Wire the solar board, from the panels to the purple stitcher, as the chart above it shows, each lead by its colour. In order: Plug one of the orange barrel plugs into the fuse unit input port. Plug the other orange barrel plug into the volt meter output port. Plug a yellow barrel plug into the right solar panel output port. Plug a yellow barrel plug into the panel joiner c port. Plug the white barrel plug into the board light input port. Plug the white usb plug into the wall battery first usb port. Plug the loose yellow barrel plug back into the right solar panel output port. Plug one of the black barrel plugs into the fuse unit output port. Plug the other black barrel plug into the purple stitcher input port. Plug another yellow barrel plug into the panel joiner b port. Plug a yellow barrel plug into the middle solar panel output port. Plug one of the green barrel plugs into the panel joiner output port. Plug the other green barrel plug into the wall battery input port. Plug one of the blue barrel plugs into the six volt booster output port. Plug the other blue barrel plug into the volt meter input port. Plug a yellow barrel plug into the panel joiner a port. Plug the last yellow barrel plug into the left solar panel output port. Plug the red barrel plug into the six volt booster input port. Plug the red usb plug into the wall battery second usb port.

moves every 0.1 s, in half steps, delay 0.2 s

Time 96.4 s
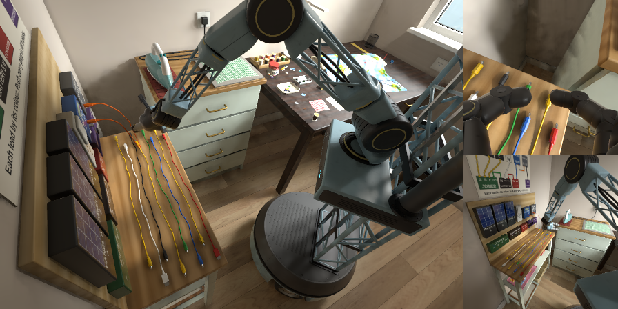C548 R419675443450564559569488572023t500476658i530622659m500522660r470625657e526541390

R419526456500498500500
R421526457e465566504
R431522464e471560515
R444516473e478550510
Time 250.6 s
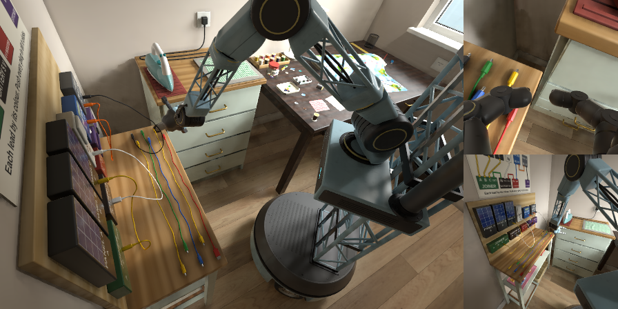C548 R441679452451564559569488571022t500476657i530625657m500521660r470623658e529535387

R416510453e473546474
R419510456
R429510462
R443506471
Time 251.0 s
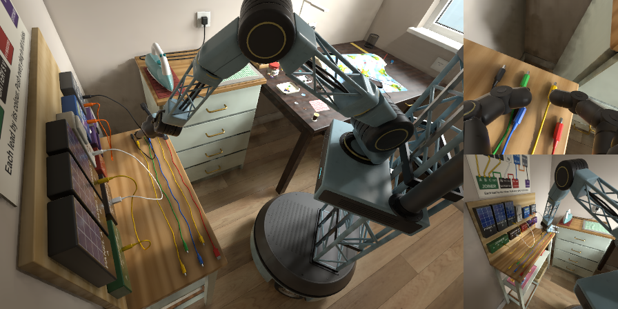C548 R420682441451564559570487571022t500476657i530625657m500521660r470623658e522548379

R460504481
R475502486
R488500492
hold
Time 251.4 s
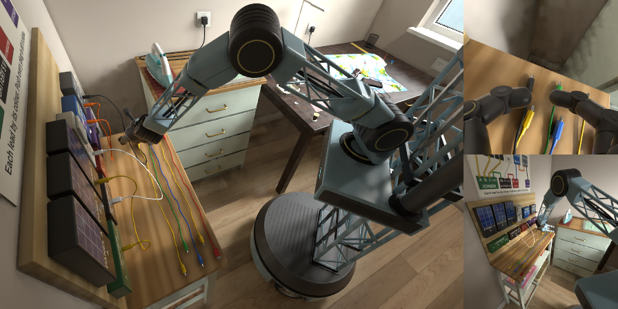C548 R409684435451564559570487571022t500476657i530625657m500521660r470623658e519553379

hold
hold
hold
hold
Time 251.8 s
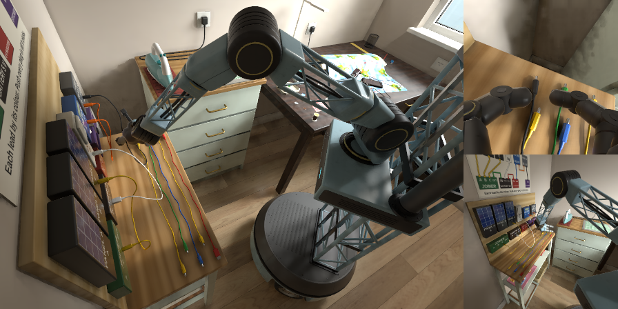C548 R408684435451564559569488571022t500476657i530625657m500521660r470623658e519554379

hold
hold
hold
R496504505
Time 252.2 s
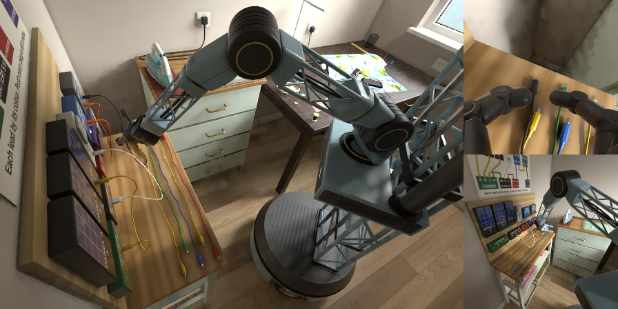C548 R408684435451564559569488571022t500476657i530625657m500521660r470623658e519553379

R491510508499498502500t500501500
R485518511
R483524514499498502500
R484526512
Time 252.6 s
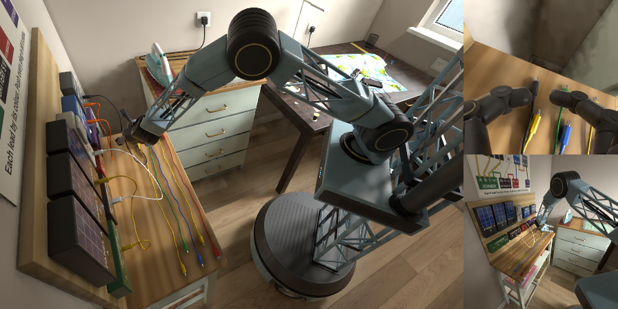C548 R407685436450564559569488571022t500476657i530625657m500521660r470623658e518555380

R489522509499498502500
R495518503
R499516502
R500512500
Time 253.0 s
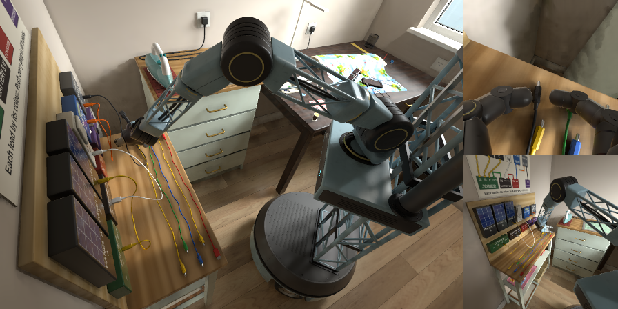C548 R404690438449564558568489572021t500477657i530625657m500521660r470623658e515561381

R500510500r500499501
hold
Rr500499501
hold
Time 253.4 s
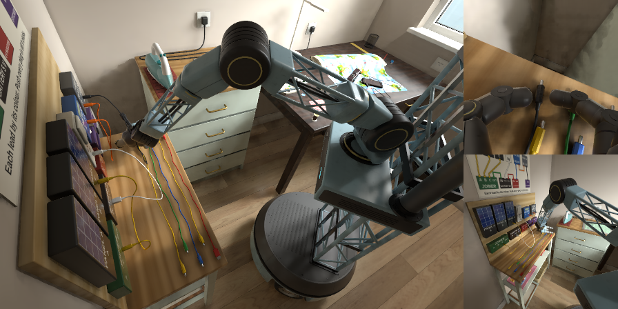C548 R404692438450564558568488573021t500477657i530625657m500521660r470626656e515562381

Rr500498501
Rt500500501
Rt500503500m500497500
R497508500t500505500m500495500
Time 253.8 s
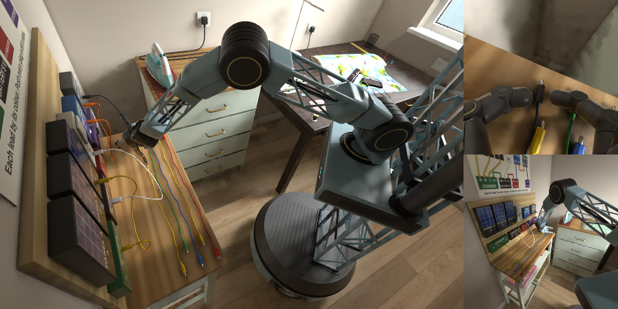C548 R404692438450564558568488573021t500477657i530625657m500521660r470627655e515562381

R497510500r500499501
R497510500t500504500m500495500
R497510500t500503500m500495500
Rm500495500
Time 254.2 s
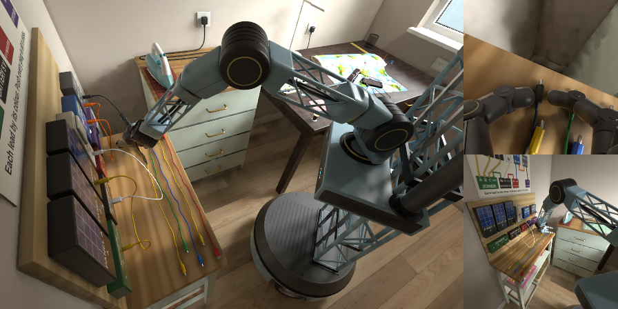C548 R404692438450564558568487572013t500481657i530625657m500517660r470626656e515562381

Rt500503500m500495500
Rt500503500m500495500
R498506499t500501499m500497498
R498500499t500505497i500494505m500489493r500495505
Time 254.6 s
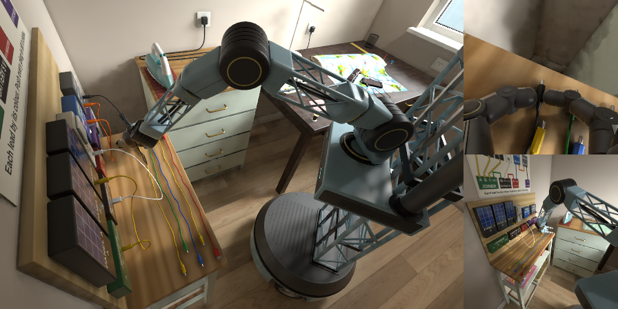C548 R404692438450564558568487572005t500484658i530625657m500512660r470627655e515562381

R497492500t500510494i500493506m500482488r500491508
R497486500t500512493i500493506m500480487r500490508
R500478500t500513492i500492506m500479486r500491507
R500470500t500512493i500492506m500481488r500492506
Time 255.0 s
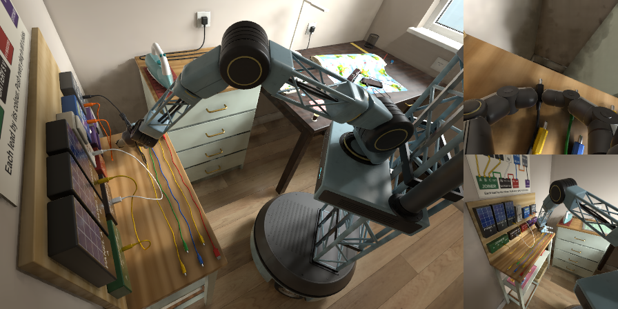C548 R404691438450564558568488572004t500484658i530619661m500511660r470622659e515561381

R499464502t500509495i500492506m500486492r500492505
R499466502t500506497i500492505m500490495r500492505
R500476500i500492505r500492505
R501490498i500492505r500492505
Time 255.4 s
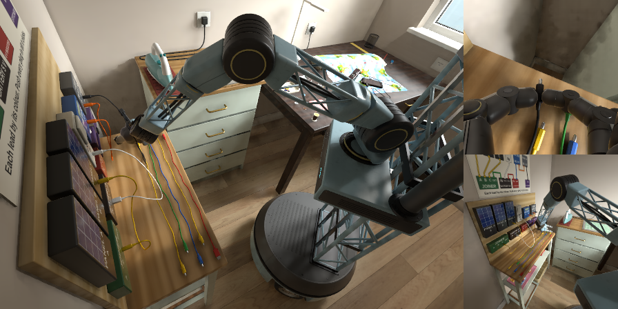C548 R404685438449564557568489573004t500484658i530611668m500511660r470611668e518556382

R500498500i500492505r500492505
Ri500494503r500492504
hold
Rr500495502
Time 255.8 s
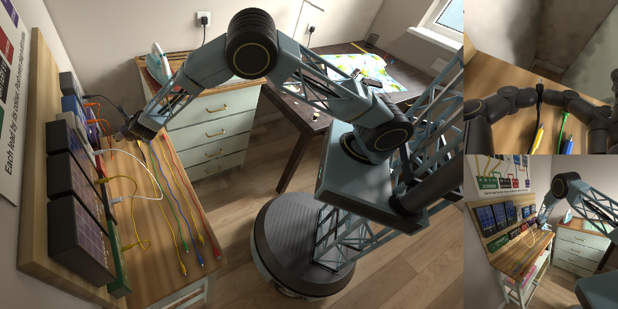C548 R404683438449564557568489573004t500484658i530602673m500511661r470603673e518555382

Ri500498501r500496502
hold
hold
R502498501498496499500
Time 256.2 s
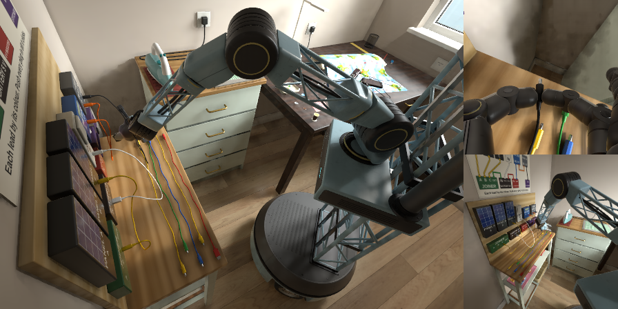C548 R404683438449564557568489572004t500484658i530598675m500511661r470596676e518555382

R503496503497492500500
R505490504496486502500e509480508
R506488502493480502500e514472515
R507488504492476501500t500507496i500499500m500489493e517468536
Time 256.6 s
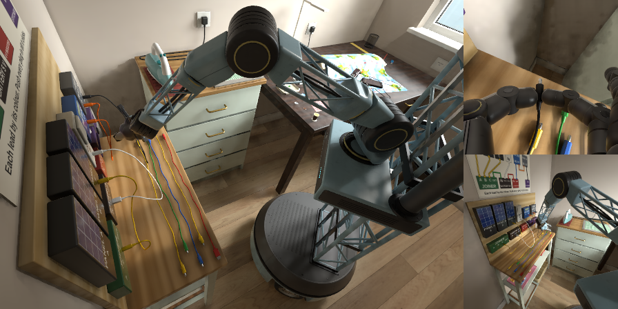C548 R404682438446565554565490575004t500484658i530597676m500511661r470594677e519553383

R507490504493474499500t500508495m500486492e519466567
R506486502492474501500t500510494i500499500m500484490e523464592
R503486503492474501500t500511493i500499500m500482488e526470605
R502484501492474501500t500513493m500480487e529476613
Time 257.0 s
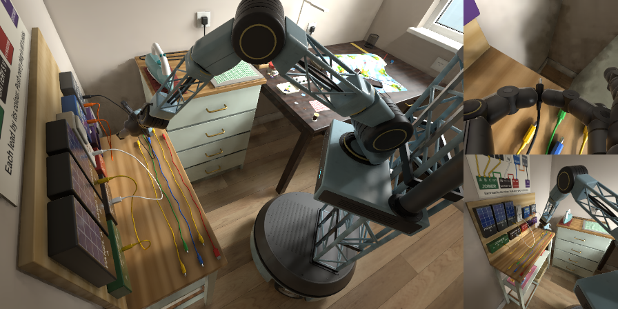C548 R405680438439566543553494585004t500484658i530595676m500511660r470594677e522547390

R502486501489472501500t500514492m500479486e534482617
R500482503489472501500m500478486e535490618
R502484501490472502500e537498619
R499484502490472502500e541506621
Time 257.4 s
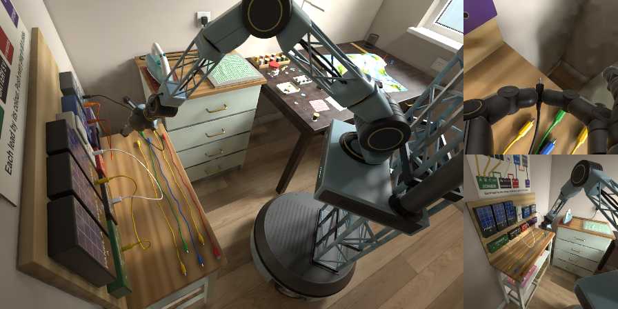C548 R406677439432569525534500594004t500484658i530594676m500511661r470594677e529542416

R500484503490470502500e542516622
R499484504490470502500e545524622
R500482503487468502500e545534624
R499482504487468502500
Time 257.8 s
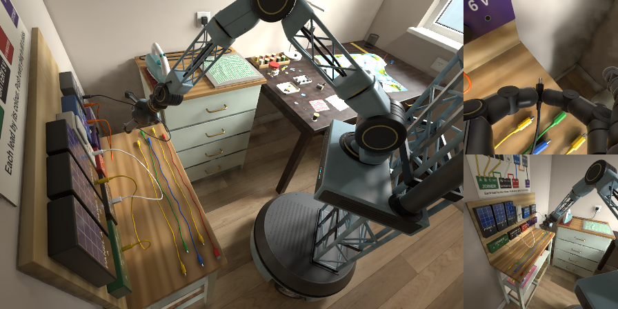C548 R406674438429569509517504599004t500484658i530594676m500511661r470594677e535542433

R499480504487466502500
R497480503486462504500
R495480503486464504500
R490480502487466502500
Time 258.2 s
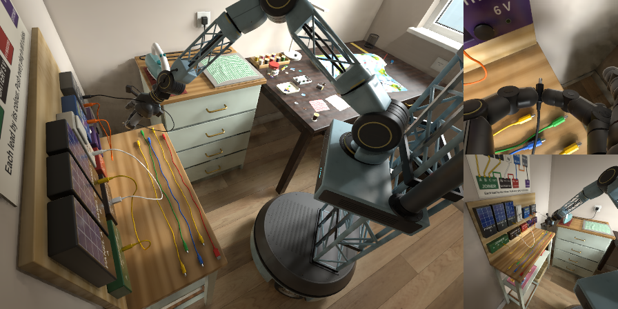C548 R406671438429569485491512599004t500484658i530594676m500511661r470594677e546552460

R481484494490470502500e499544528
R475486492490474502500e485540508
R469488487490478502500t500512492i500499500m500481487e473534492
R465490483493480502500t500509495i500498501m500486492r500498501e466530478
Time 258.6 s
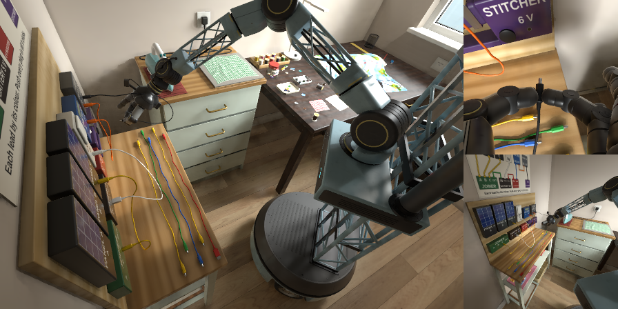C548 R404668438434567466470518594004t500484658i530594676m500511661r470594677e547559466

R465492483496484502500t500507496m500489493e464526474
R471494485496488502500r500499500e470522477
R479494490496492502500i500501500r500501499e478518483
R485496493497494500500e483512486
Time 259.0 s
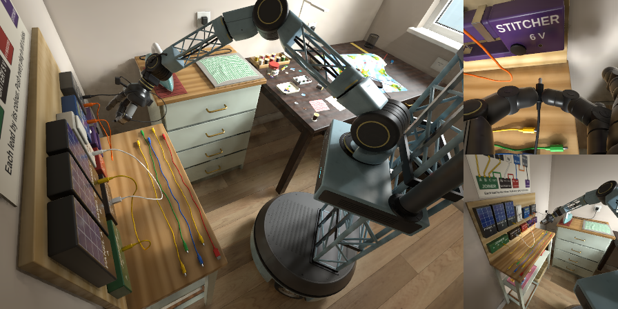C548 R397666434440565453457523587004t500484658i530593677m500511661r470593677e540565462

Re488504489
hold
hold
hold
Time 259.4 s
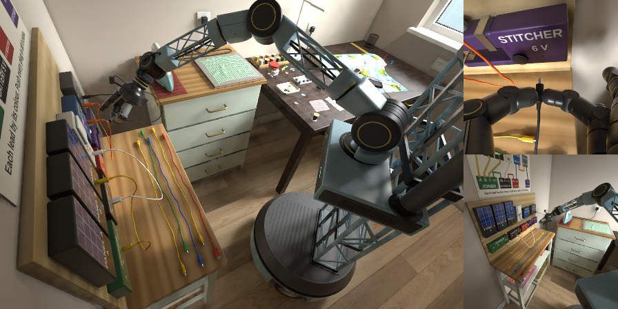C548 R394665432442564449452524584004t500484658i530594677m500511661r470594676e536568459

hold
hold
R498500499
hold
R500498497
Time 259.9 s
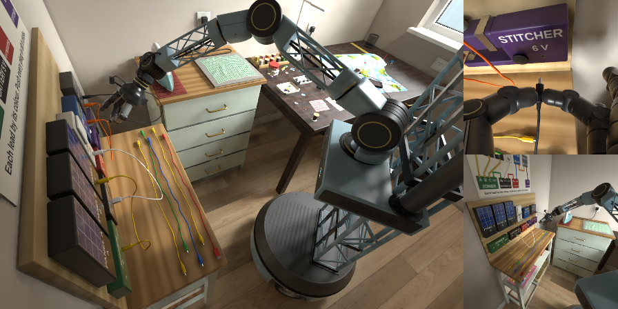C548 R394665432442563449452524585004t500484658i530594677m500511661r470594676e536567459

hold
hold
hold
hold
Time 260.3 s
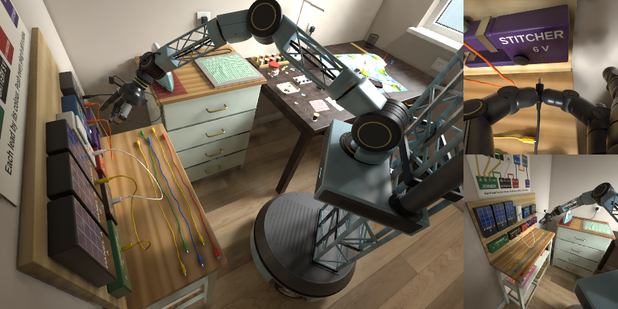C548 R394665432442563449452524585004t500484658i530594677m500511661r470594676e536567458

R500500500
hold
R493500496
R484500494
R474500488501500498500e472508468
R466500487503500497500e466508454
R468498485e469510460
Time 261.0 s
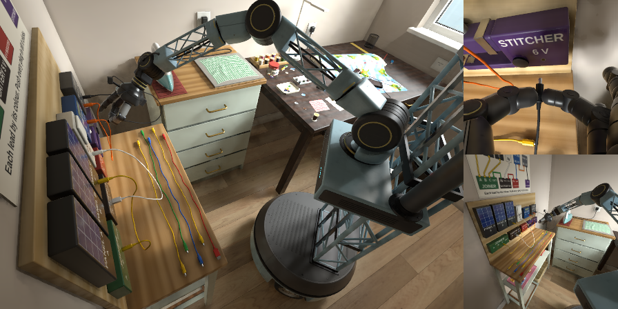C548 R391665431442564449452524584004t500484658i530594677m500511661r470594676e533569455

R475500489501500498500e481510473
R482498493
R488498492
R491500495
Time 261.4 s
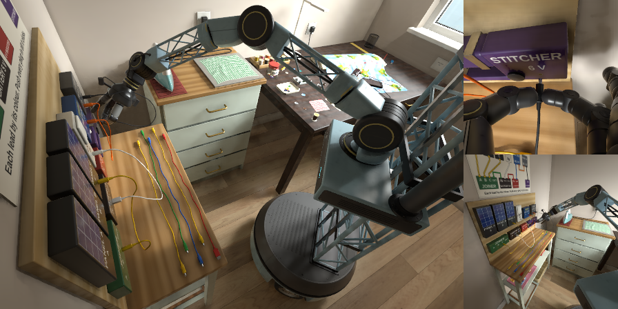C548 R385665428443565449452524584004t500484658i530594677m500511661r470594676e528571449

R494498498
Rt500508495m500487492
R497498497t500510494m500485491r500501500
Rt500511493m500483489
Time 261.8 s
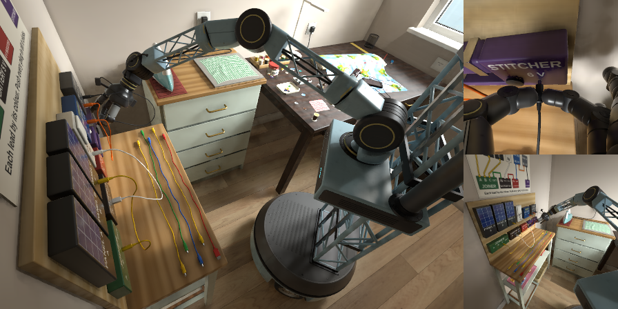C548 R384665427443565450452524585004t500484658i530594677m500511661r470594676e527572448

Rt500512492m500481488
Rt500514491m500478486
hold
hold
